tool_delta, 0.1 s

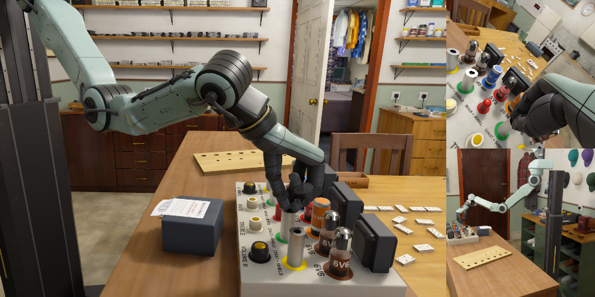R 128 252 508, 5 100 2, 97 -5 25, 0, tips 20 48 149, 31 62 151, 8 63 150, -13 48 80. Base. Camera 388, 0 29 96, 100 -1 0

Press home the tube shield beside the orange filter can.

R501499515t500507497i499497499m500497498r500500497 B500500500
